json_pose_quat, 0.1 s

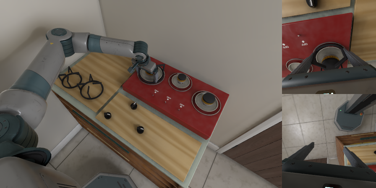R 361 -356 296, -1 0 -100, 0 100 0, 128. L 686 393 103, 29 8 -95, -27 96 0, 121. Base. Camera 256 -64 827, 36 43 -83, 77 -64 0
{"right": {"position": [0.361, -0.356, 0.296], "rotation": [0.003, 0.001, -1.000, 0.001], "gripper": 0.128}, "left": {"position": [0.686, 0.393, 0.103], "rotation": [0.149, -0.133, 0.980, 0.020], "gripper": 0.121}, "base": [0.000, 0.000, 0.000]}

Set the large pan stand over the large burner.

{"right": {"position": [0.360, -0.356, 0.297]}, "left": {"position": [0.686, 0.394, 0.100], "rotation": [0.153, -0.133, 0.979, 0.020], "gripper": 0.108}}
